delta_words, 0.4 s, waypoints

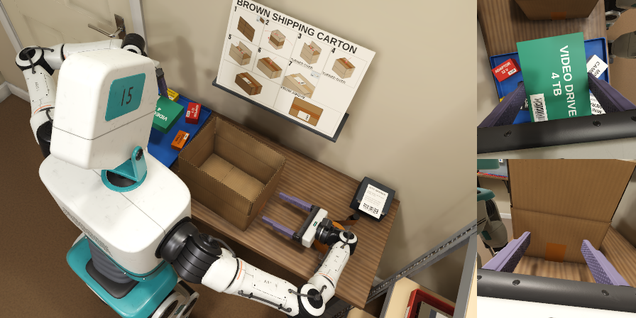R 232 1201 569, -80 24 55, 56 0 83, 100. L -191 1081 870, 17 98 -9, -48 1 -88, 112. Base. Camera 1293, 8 84 53, 100 -9 0

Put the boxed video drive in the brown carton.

R right 0 tipaway 0 L right 115 up 81 near 83 cw 4 tipright 2 close 10 B500500500
